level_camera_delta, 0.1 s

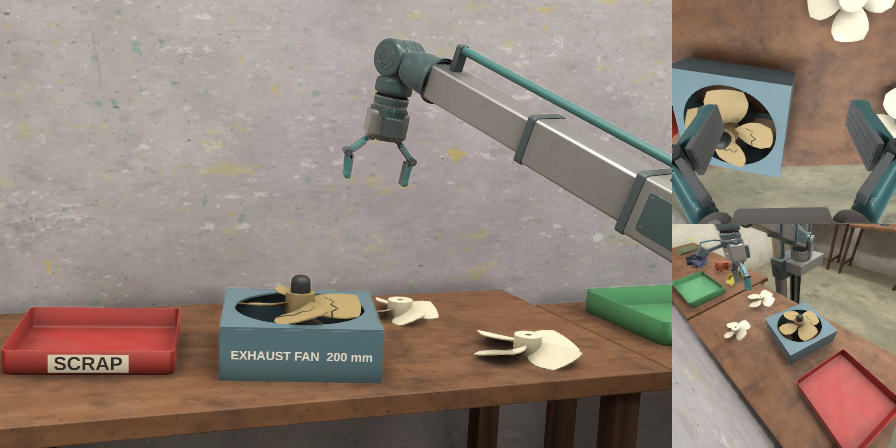R 80 242 1873, -15 98 9, 97 13 20, 96. Base. Camera 524, 1 17 99, 100 -4 0

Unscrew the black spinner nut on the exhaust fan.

R490509439501519510500 B500500500
